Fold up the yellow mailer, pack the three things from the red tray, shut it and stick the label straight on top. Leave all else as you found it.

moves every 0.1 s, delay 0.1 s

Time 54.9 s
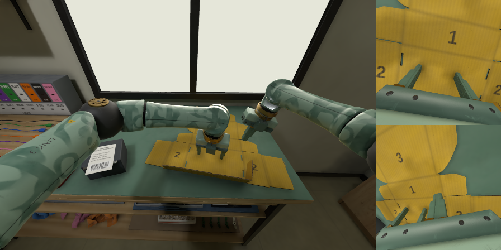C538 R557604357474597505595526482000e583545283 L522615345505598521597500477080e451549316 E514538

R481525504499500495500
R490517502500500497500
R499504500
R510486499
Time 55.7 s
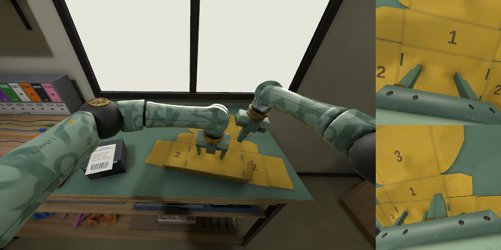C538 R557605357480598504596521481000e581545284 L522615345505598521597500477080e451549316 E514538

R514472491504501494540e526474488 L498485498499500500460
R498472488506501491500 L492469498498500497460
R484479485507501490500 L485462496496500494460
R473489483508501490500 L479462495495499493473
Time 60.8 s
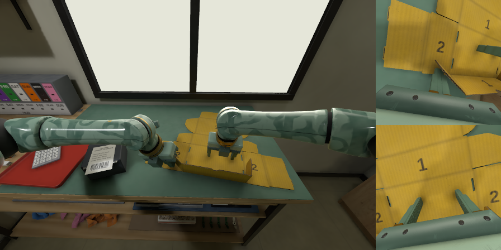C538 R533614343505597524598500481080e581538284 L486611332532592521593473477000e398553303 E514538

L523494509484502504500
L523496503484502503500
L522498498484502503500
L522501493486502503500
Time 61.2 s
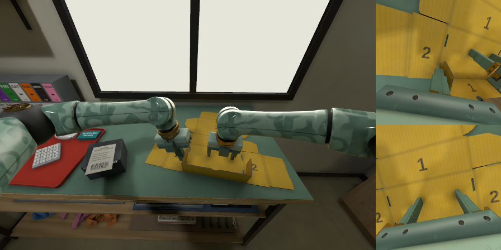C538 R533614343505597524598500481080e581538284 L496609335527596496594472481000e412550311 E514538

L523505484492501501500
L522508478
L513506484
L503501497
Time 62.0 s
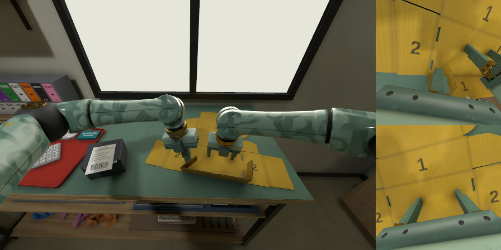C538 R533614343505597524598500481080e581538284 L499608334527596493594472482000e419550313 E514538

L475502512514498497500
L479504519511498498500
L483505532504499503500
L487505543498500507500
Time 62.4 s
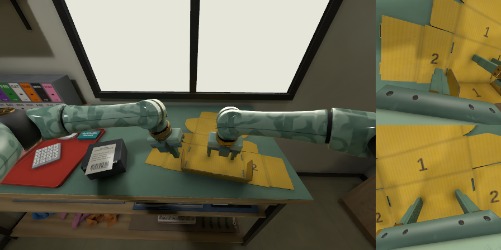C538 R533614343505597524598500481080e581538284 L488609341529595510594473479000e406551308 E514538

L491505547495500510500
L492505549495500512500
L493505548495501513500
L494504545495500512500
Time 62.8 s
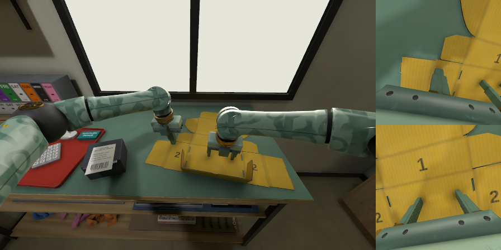C538 R533614343505597524598500481080e581538284 L483611361515599503597486480000e418550313 E514538

L496502529497500508500
hold
hold
hold
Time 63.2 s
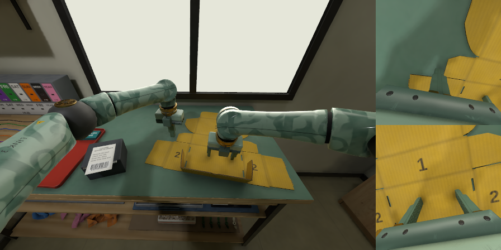C538 R533614343505597524598500481080e581538284 L482612371505600499598494480000e434550316 E514538

hold
hold
L501506504
L502512507
L504511505
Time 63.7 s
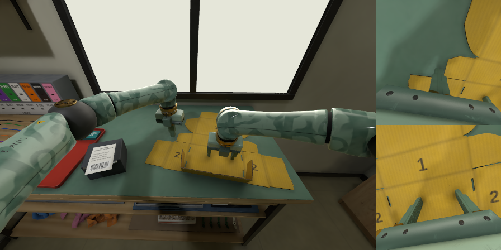C538 R533614343505597524598500481080e581538284 L482613372505600499598495480000e434550316 E514538

L505506501
L505502499
L506502499
hold
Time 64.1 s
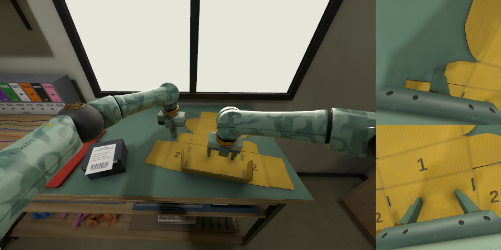C538 R533614343505597524598500481080e581538284 L483616373505600499598495480000e437552316 E514538

hold
hold
L503501500
hold
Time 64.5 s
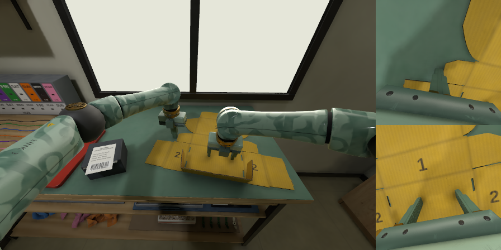C538 R534614343505597524598500481080e581538284 L484616372505600499598495480000e438552316 E514538

L502500500
L502500500
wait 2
L503495500499500498500
L504489499499500497500
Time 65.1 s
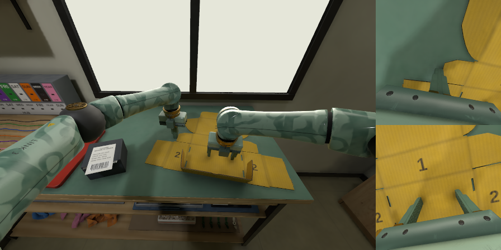C538 R533614343505597524598500481080e581538284 L485616372505600499598495480000e438552316 E514538

L506485499498500493500
L509484498497500488500
L513484498497500485500e486497498
L517485497497500484500e489498499
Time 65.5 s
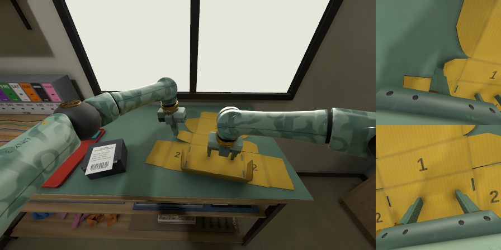C538 R534614343505597524598500481080e581538284 L486610372514599497597485481000e435551316 E514538

L524487495498500489500
L531490493498501495500
L538496492499501499500
L539507491500500503500
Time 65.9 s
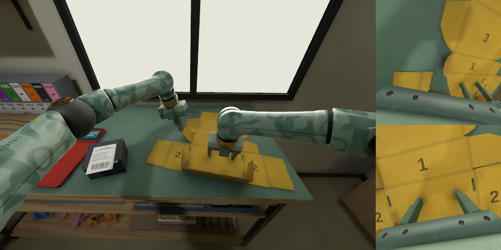C538 R534614343505597524598500481080e582538284 L494602371529596495594470481000e435548316 E514538

L535520492500500505500
L531521495501501505500
L524521496502500505500
L518524496502500505500
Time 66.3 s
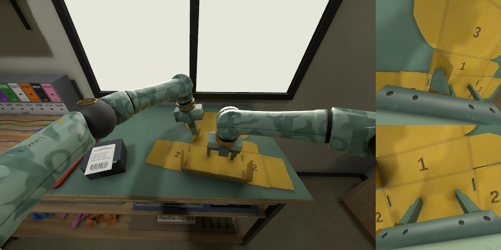C538 R533614343505597524598500481080e581538284 L508607367524597495595476481000e448550316 E514538

L510517498
L502504500500500501500
L494489503
L486479504500500499500
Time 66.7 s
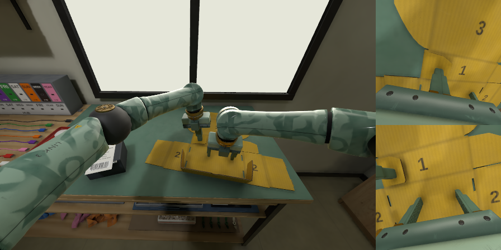C538 R533614343505597524598500481080e581538284 L513613366519598496596481480000e455552315 E514538

L480478505
L476482506499500499500
L473490506
L472496506e477494501
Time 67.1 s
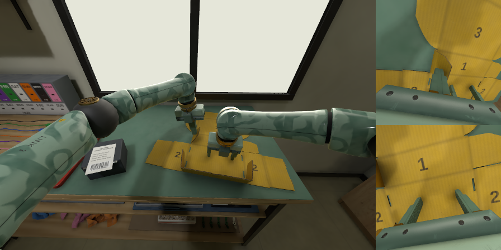C538 R533614343505597524598500481080e581538284 L505604368520598496596479481000e446548316 E514538

L482499505
hold
hold
L500501500
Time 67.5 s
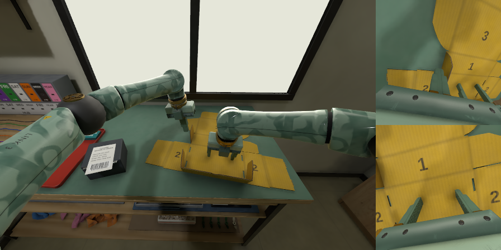C538 R533614343505597524598500481080e581538284 L497603370521598496596479481000e440547316 E514538

hold
hold
R504494501499500500460 L501483496505500503540
R510480502498500501460 L502467490510500506500
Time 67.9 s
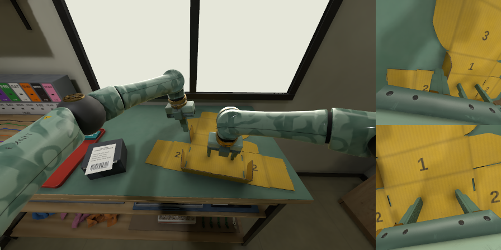C538 R533614343505597524598500481080e581538284 L497603370520598496596479481000e440547316 E514538

R523474505497500503460 L509469480512500507500
R536480505495500504460 L518484472512499507540
R545488508493501504462 L524496470511499506540
R547493508493501504500 L526502470510499505500
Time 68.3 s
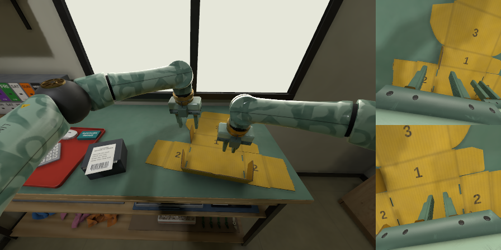C538 R543606344502598519598502481008e588535281 L501592362511599513597492479070e435537316 E514538

R547498507495500503500 L527509472507499503500
R546502506 L528516475503500502500
R543508505498500500500 L526523480
R538511504496500500500 L522527485500500500500
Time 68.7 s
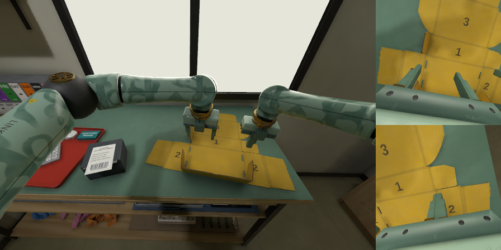C538 R563604347497599511598505480000e596538277 L513596350505597523598500480080e442535316 E514538

R530512502495500501500 L515531491
R522512501494500501500 L510531495
R515510500495500501500 L505525497
R509507500497500500500 L503518499
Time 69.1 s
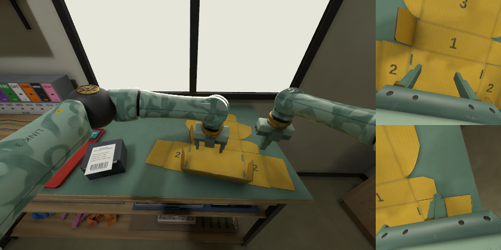C538 R577609349495600504598505480000e596543277 L521608346505597523598500480080e449543316 E514538

R504504500 L501512499
L500509499
R499501501 L499508500
R500502501 L499509500
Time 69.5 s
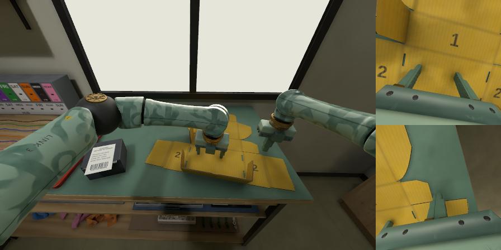C538 R579611349495600501598505480000e595545278 L522614346505597524598500479080e450546315 E514538

L499510500
hold
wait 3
R500501501
hold
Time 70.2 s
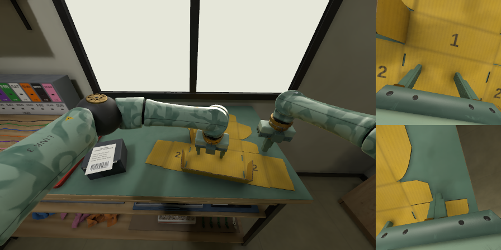C538 R579612349495600501598505480000e594546279 L522614346505597524598500479080e451547316 E514538

hold
R500500501
hold
R500501502
R500506504
R499510506
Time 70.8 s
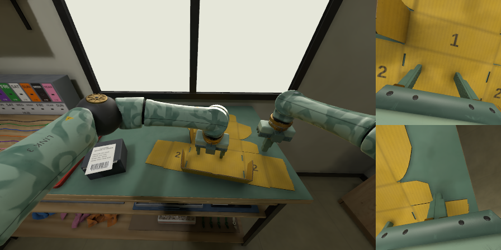C538 R579612350495600501598505480000e594546279 L522614346505597524598500479080e451547316 E514538

R497508505
R496504503
R495501502
R494501502
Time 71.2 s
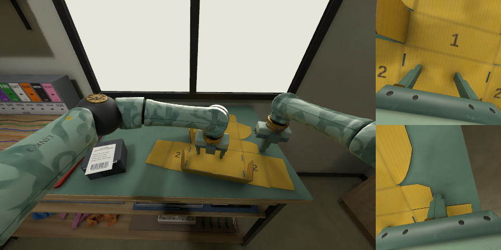C538 R578615351495600501598505480000e591548280 L522614346505597524598500479080e451547316 E514538

hold
R497501501
hold
hold
R497496501500500502500
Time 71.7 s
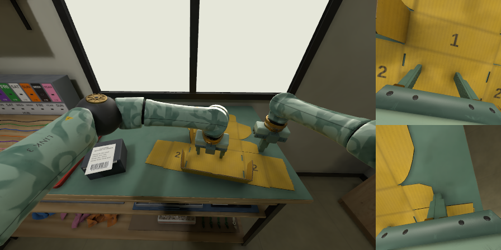C538 R577615352496600501598504480000e590548281 L521614346505597524598500479080e450547316 E514538

R496491502500500504500
R494486502501500508500
R491484503503501512500e511492496
R487484503503500515500
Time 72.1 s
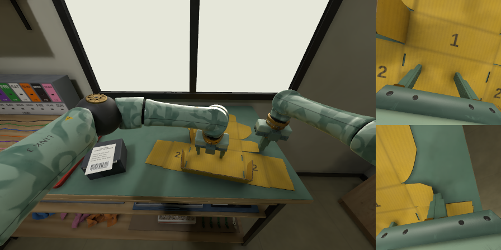C538 R577612352491600502597509480000e591547280 L521614346505597524598500480080e450547316 E514538

R483485504503500515500
R475487506502500511500
R467489507501500507500
R461496509500499502500
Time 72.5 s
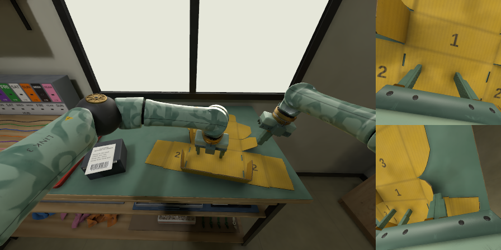C538 R572604353473596506594527480000e594545279 L521614346505597524598500480080e450547316 E514538

R460507509499499498500
R466510508499500496500
R471514506499500495500
R476522506499500495500
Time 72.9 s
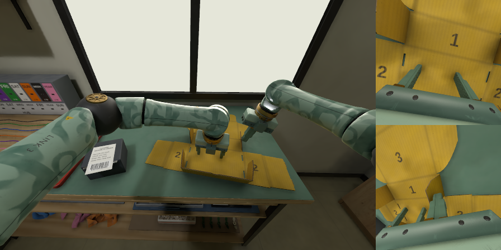C538 R557604356475597505595526480000e585545283 L522614346505597524598500480080e451546316 E514538

R482526505499500495500
R490517502
R498504501500500499500
R509487499
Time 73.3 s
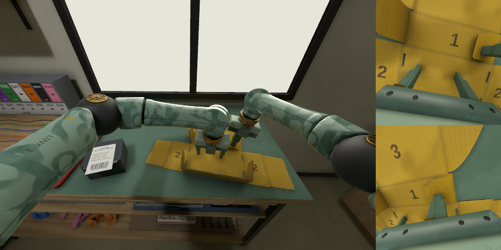C538 R549613357481598504596519480000e575549286 L522614346505597524598500480080e451546316 E514538

R519476497500500501500
R529476495500500502500e528483492
R532482494500500501500
R528488497502500496500
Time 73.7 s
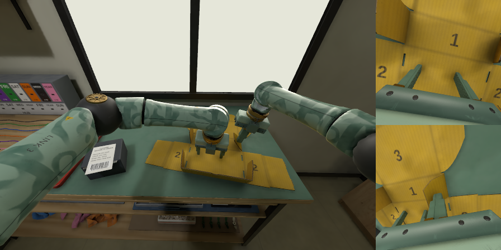C538 R556605356480598504596520480000e583544284 L522614346505597524598500480080e451546316 E514538

R520490500504501492500
R513488503506501489500
R506486505507501487530
R499486508506501488500
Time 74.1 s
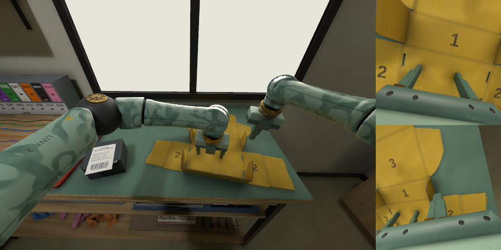C538 R565599355490599510597512480000e590539281 L522614346505597524598500480080e450546316 E514538

R492487510504501491500
R489495510
R488505508
R492516506
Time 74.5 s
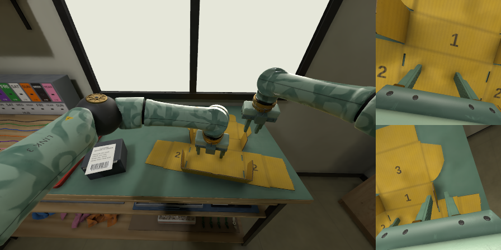C538 R563594359504598517598500479030e586534282 L522614346505597524598500480080e451546316 E514538

R497522505
R500526503
R500525503
R500516502
